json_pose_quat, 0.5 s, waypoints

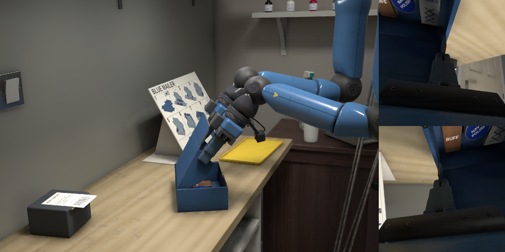R 524 -108 147, 63 8 -77, -13 99 -1, 2. L 500 85 148, 63 9 -77, -12 99 1, 2. Base. Camera 426 1293 541, 9 -97 -25, -100 -8 -3
{"right": {"position": [0.524, -0.108, 0.147], "rotation": [0.338, -0.064, 0.939, 0.020], "gripper": 0.002}, "left": {"position": [0.500, 0.085, 0.148], "rotation": [0.337, -0.056, 0.939, 0.027], "gripper": 0.002}, "base": [0.000, 0.000, 0.000]}

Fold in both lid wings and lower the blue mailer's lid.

{"right": {"position": [0.496, -0.112, 0.106], "rotation": [0.533, -0.060, 0.844, 0.030], "gripper": 0.001}, "left": {"position": [0.470, 0.081, 0.104], "rotation": [0.532, -0.045, 0.845, 0.040], "gripper": 0.000}}
